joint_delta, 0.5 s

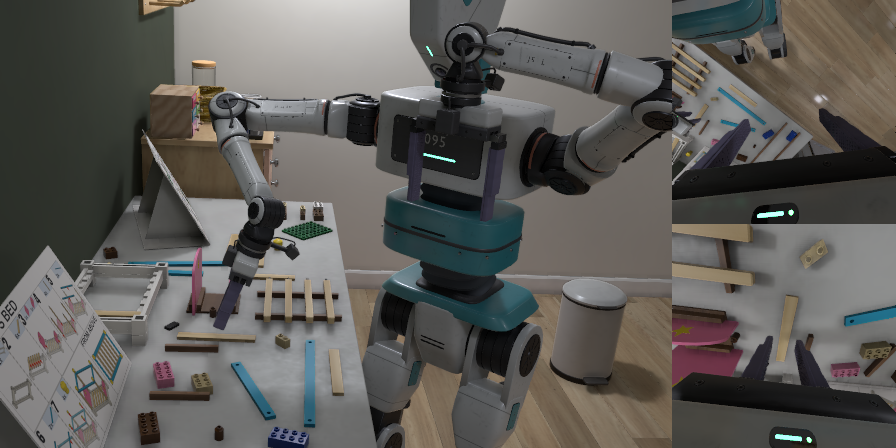R joints 91 59 -125 122 -128 72 -55, 396 -333 52, 22 -26 -94, 76 65 0, 42. L joints 135 40 -98 111 129 -97 71, 340 151 418, 0 0 -100, 0 100 0, 128. Torso joints 388. Base. Camera 1367 714 772, -75 -58 -33, -63 78 6

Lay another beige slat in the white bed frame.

R449488513449476471495500 L500500500499500499500500 B500500500
